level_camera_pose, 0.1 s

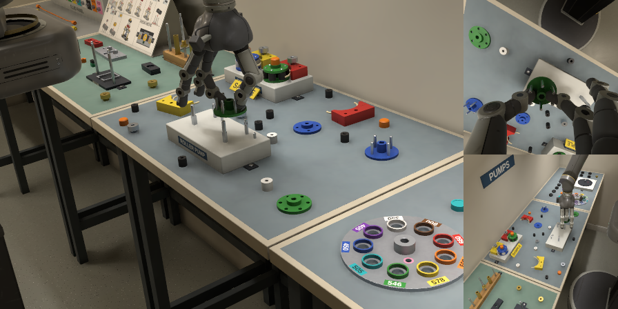R -49 463 1208, 0 100 0, -85 1 53, 18, tips 0 -23 174, 30 94 177, 0 19 176, -30 94 177. Base. Camera 602, -4 44 90, 100 10 0
R488616552500600500415501553018t500500500i500500500m500500500r500500500 B500500500

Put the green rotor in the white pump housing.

R483617554500600500411500546004t500519492m500471486
